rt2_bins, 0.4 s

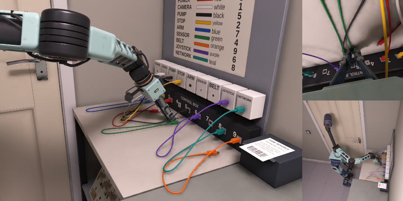R 722 47 25, 57 3 -82, -4 100 0, 10. Base. Camera 249 -744 405, 42 84 -33, 90 -44 1

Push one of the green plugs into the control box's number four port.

0 127 128 130 128 128 128 255 128 128 128
